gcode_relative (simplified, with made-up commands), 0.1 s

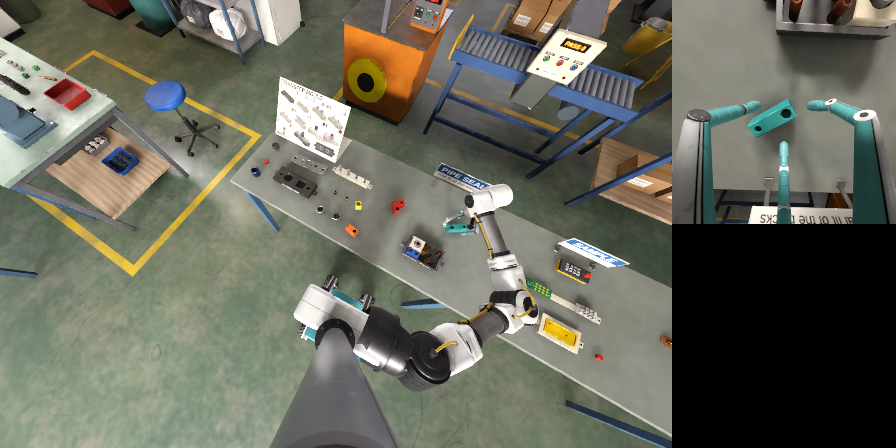R 632 -305 68, 1 0 -100, 51 86 0, 79, tips 0 -46 200, 40 23 199, -40 23 199. Base. Camera 34 17 1065, 32 17 -93, 46 -89 -1

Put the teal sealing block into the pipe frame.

G91 G1 X-0.3 Y0.1 Z-8.7 A0.0 B0.0 C0.0 S73.4
M100 (thumb) 0.0 4.0 0.0
M100 (index) -3.6 -2.1 0.5
M100 (middle) 3.6 -2.1 0.5
